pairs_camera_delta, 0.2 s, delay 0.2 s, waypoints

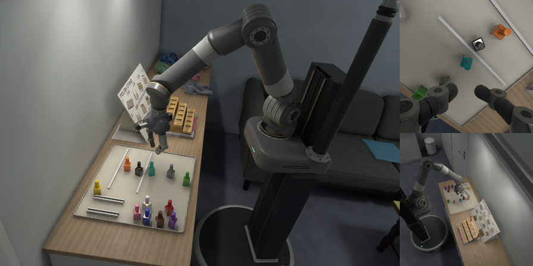R -188 56 1176, -16 78 60, -59 -57 58, 24, tips 0 -25 175, 30 124 157, 0 22 178, -30 124 157. Base. Camera 1687, 13 -81 -57

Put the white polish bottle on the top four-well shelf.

position x=-3 y=+78 z=-84 rotation rx=+0.2 ry=+0.9 rz=+0.9 grip=-1 thumb thumb_x=+0 thumb_y=+0 thumb_z=+0 index index_x=+0 index_y=+0 index_z=+0 middle middle_x=+0 middle_y=+0 middle_z=+0 ring ring_x=+0 ring_y=+0 ring_z=+0 | base forward=+0 left=+0 turn_left=+0.0
